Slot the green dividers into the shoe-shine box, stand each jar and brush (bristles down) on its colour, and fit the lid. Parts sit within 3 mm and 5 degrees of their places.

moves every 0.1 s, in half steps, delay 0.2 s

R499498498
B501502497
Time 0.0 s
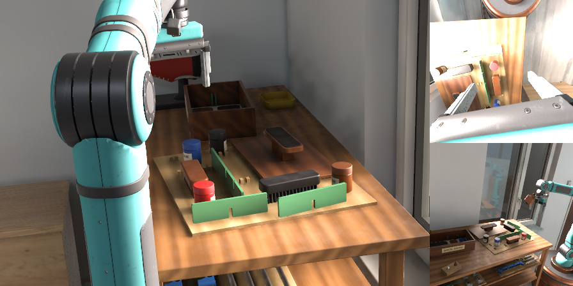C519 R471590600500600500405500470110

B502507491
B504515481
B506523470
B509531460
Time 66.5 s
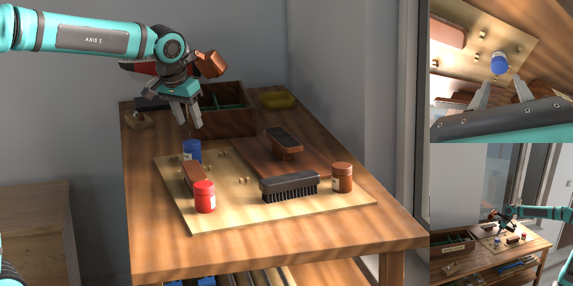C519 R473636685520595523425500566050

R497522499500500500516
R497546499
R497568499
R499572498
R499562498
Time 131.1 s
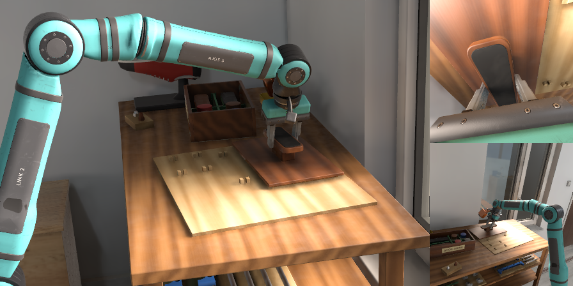C519 R530651679492594533403500477054

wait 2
R498474501
R498448501
R498406501
R495374503
R488364521
R478376546502502499500
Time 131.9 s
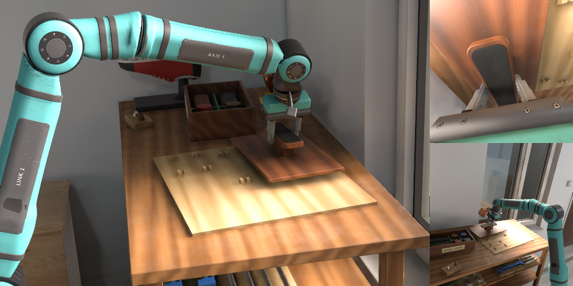C519 R530644679492594532403499477054

R463404583502504499500
R450432611500506500500
R440456632500506500500
R436474643500506500500
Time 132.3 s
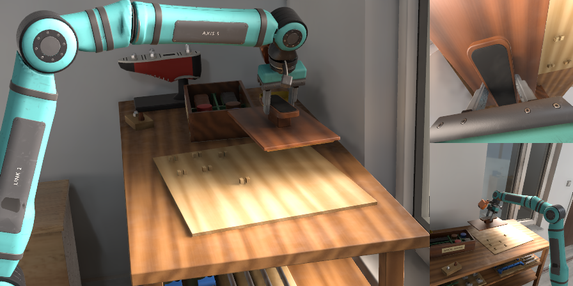C519 R528627686492594533402500478054

R433484646502506499500
R433490646502508499500
R433492646
R434492648500506500500
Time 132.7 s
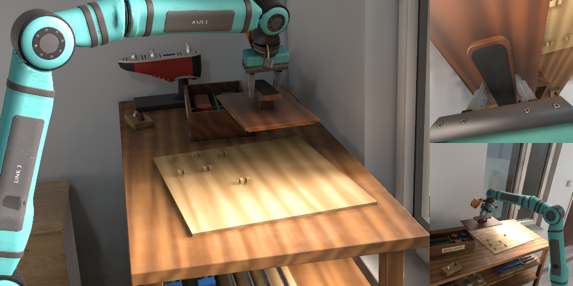C519 R519623708494594533402500482054

R434494648500506500500
R434494648500508500500
R434494648502508499500
R434494648502508499500
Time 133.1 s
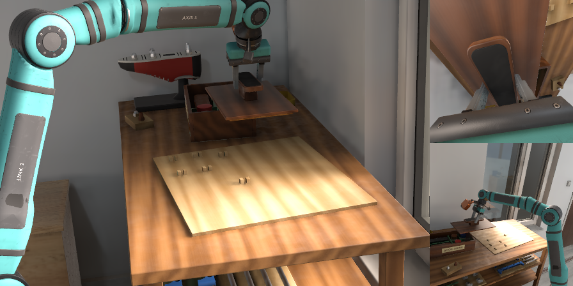C519 R510623730495594532401499486054

R434496648502506499500
R435498645502506499500
R438500642502506499500
R442506631
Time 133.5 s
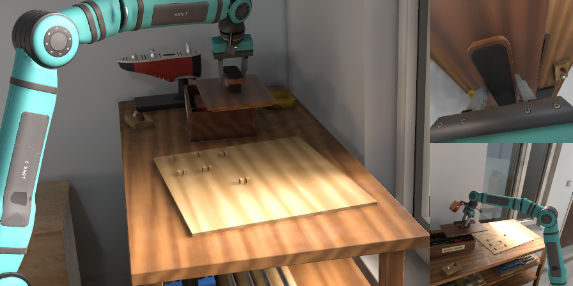C519 R500623753497594533401500490054

R452510606500504500500
R466516577
R479510544
R490504520
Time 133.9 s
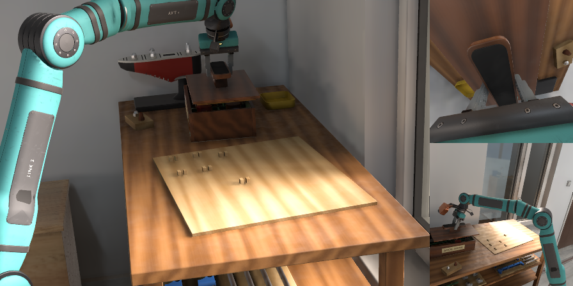C519 R492625773498594533400500492054

hold
hold
hold
hold
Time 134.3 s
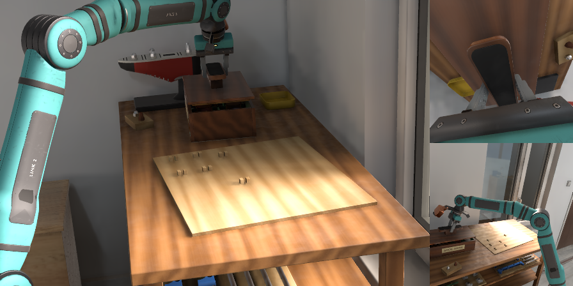C519 R490626777498594533400500493054

R500494496
R502494495
R503494492
hold
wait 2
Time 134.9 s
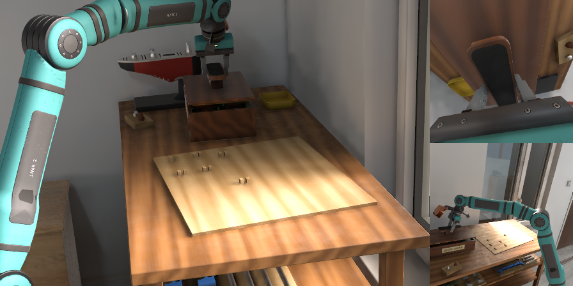C519 R491627777498594533400500493054

hold
R500504496
R500514496
R500520496
R499520498
R499516498
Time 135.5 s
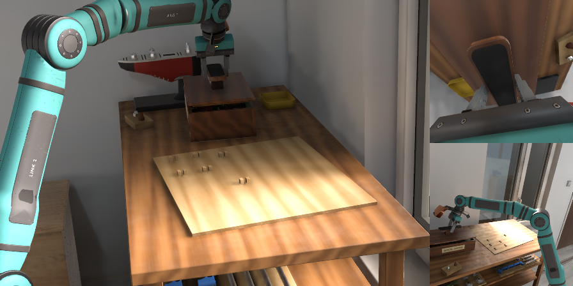C519 R491628776498594533400500493054

R499512498
R499508498
R499506498
R501504497
